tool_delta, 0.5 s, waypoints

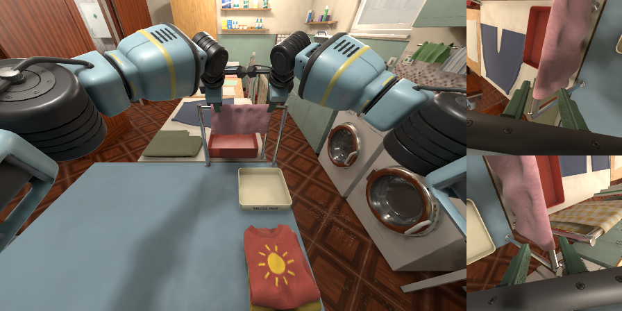R 135 211 567, 0 79 61, 0 -61 79, 45. L -57 211 566, 1 78 62, -1 62 -78, 43. Base. Head 0 39. Camera 1349, 0 63 78, 100 0 0

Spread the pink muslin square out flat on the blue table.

R501500541500500500497 L502502547500500500500 B500500500 E500500
